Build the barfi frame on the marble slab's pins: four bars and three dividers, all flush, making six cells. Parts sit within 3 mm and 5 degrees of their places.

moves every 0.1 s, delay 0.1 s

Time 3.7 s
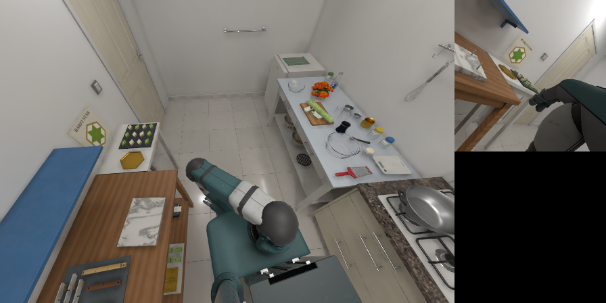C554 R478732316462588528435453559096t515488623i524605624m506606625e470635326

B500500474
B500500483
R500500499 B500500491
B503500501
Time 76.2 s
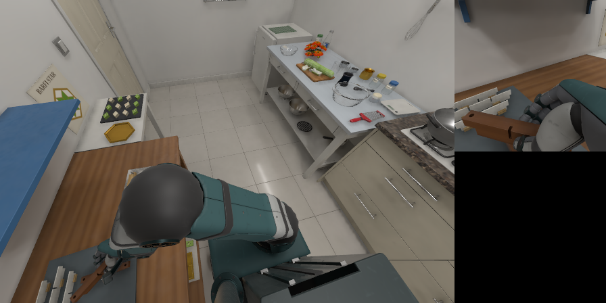C554 R395663249459571444419500559016t515532624i524562625m506562625e480549271

B455500500
B460500500
B466500500
B473500501
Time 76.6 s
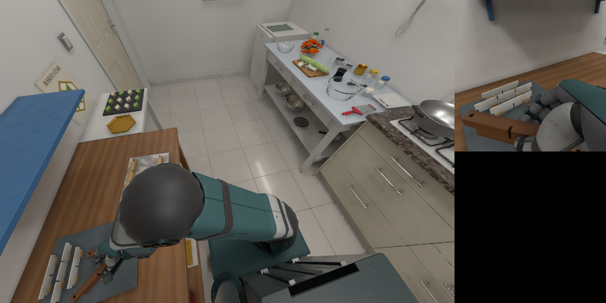C554 R395663249459571444419500559016t515532624i524562625m506562625e480549270

B480500501
B487500500
B493500500
hold
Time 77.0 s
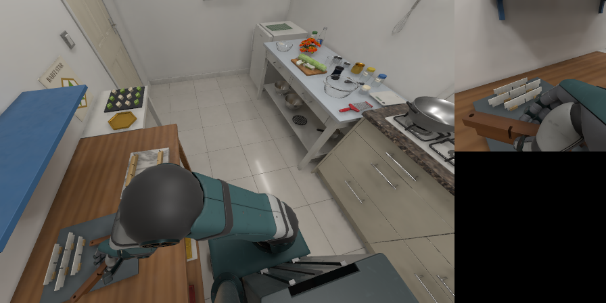C554 R395663249459571444419500559016t515532624i524562625m506562625e481549268

hold
R500500514500503500500
R500500528500506500500
R500500543500509500500
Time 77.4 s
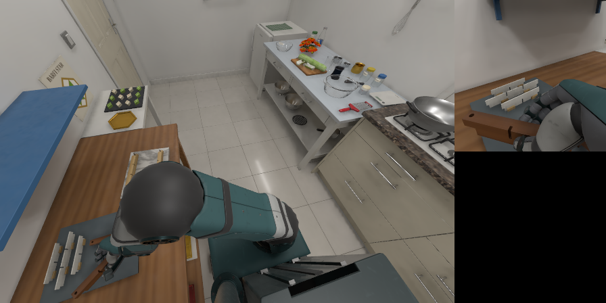C554 R395663253457571445421500561016t515531624i524562625m506562625e481549269

R500501554500511500500
R500501561500512500500
R500501565500513499500
R500501566500513499500
